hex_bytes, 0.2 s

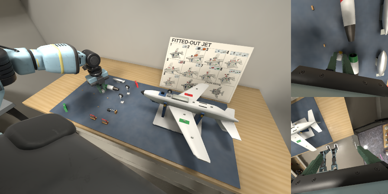R 410 129 37, 0 100 0, 88 0 -48, 110. L -268 468 508, 0 100 0, 71 0 71, 17. Base. Head 29 46. Camera 492, 0 72 69, 100 0 0

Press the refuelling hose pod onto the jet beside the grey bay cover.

8008008008008008000007FF8017A8800800800FF4800800800800800
